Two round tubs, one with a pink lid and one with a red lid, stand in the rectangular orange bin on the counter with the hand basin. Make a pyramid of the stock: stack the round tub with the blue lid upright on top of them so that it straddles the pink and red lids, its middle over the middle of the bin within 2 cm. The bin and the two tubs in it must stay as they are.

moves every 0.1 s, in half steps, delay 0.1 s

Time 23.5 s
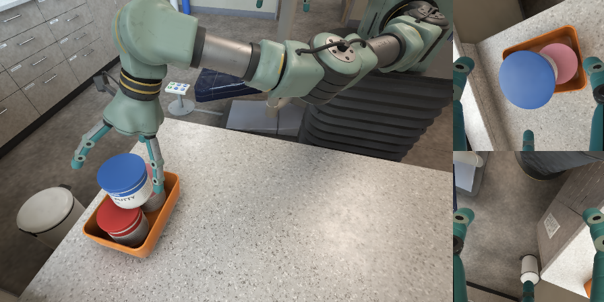C548 R545559462501600500472500404142t500418647i571541647m429541647e574507526 L452586322463591482505521598142t500582647i571459647m429459647e543549342

L575424541
L559440533
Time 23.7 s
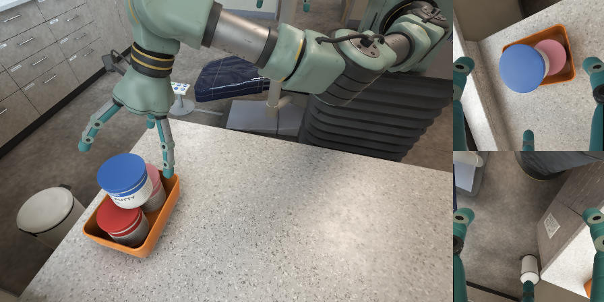C548 R545559462501600500472500404142t500418647i571541647m429541647e574508526 L459577326463591482505521598142t500582647i571459647m429459647e548546337

L542456525
hold
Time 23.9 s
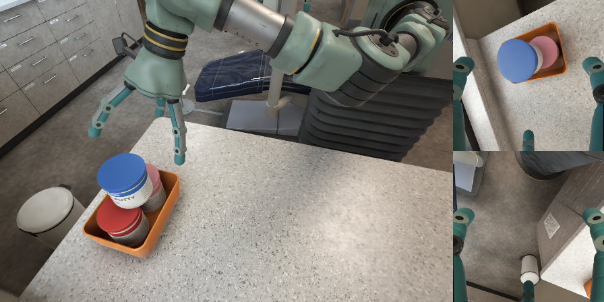C548 R545559462501600500472500404142t500418647i571541647m429541647e574508526 L464571329463591482505521598142t500582647i571459647m429459647e551545334

L513484509
hold
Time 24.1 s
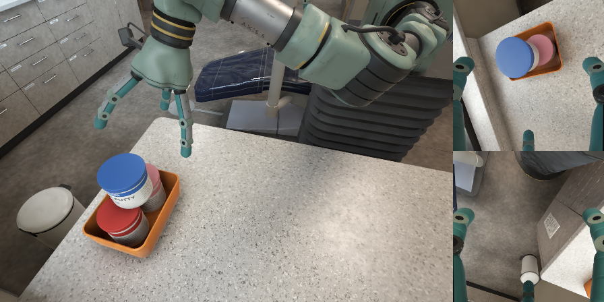C548 R545559462501600500472500404142t500418647i571541647m429541647e574508526 L467569330463591482505521598142t500582647i571459647m429459647e552544333

hold
hold
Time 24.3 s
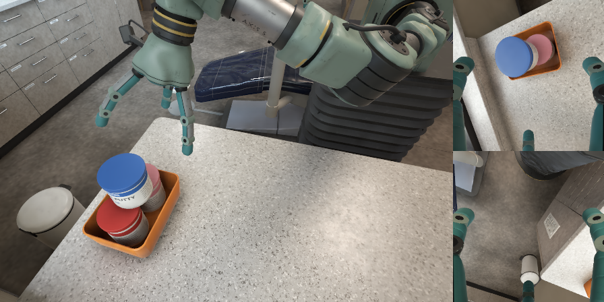C548 R545559462501600500472500404142t500418647i571541647m429541647e574508526 L467569331464592482505521598142t500582647i571459647m429459647e553543333

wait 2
L502496501
L500496500
hold
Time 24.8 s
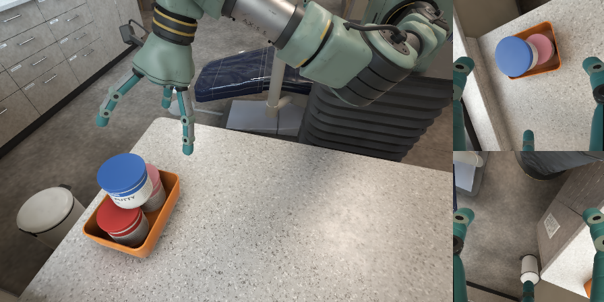C548 R545559462501600500472500404142t500418647i571541647m429541647e574508526 L467569330464592482505521598142t500582647i571459647m429459647e553543333

hold
hold
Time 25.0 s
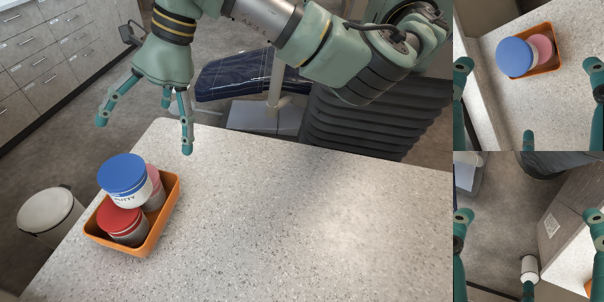C548 R545559462501600500472500404142t500418647i571541647m429541647e574508526 L467569330464592482505521598142t500582647i571459647m429459647e552543333

hold
L503496503
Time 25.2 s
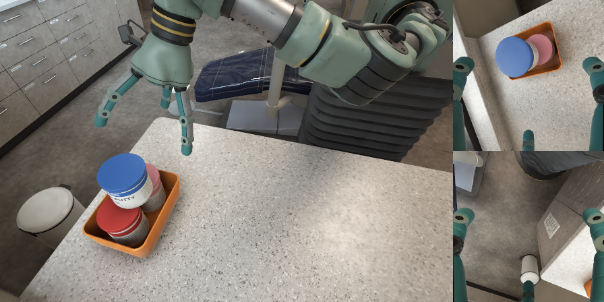C548 R545559462501600500472500404142t500418647i571541647m429541647e574508526 L467569330464592482505521598142t500582647i571459647m429459647e552543333

hold
hold
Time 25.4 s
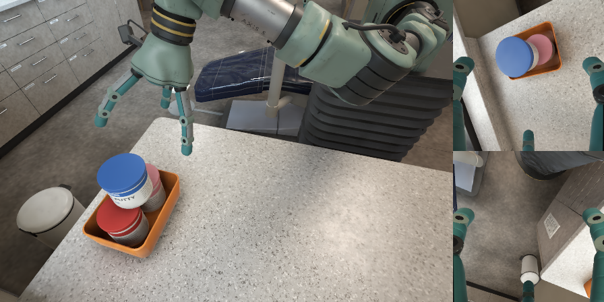C548 R545559462501600500472500404142t500418647i571541647m429541647e574508526 L467569330464592482505521598142t500582647i571459647m429459647e552543333

hold
hold
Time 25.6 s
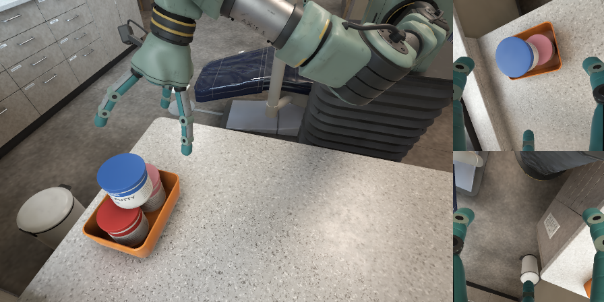C548 R545559462501600500472500404142t500418647i571541647m429541647e574508526 L467569330464592482505521598142t500582647i571459647m429459647e552543333

hold
hold
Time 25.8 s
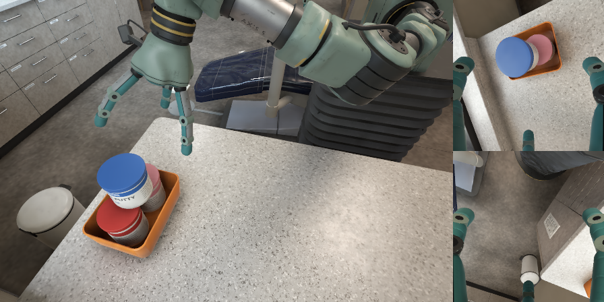C548 R545559462501600500472500404142t500418647i571541647m429541647e574508526 L467569330464592482505521598142t500582647i571459647m429459647e552543333

done
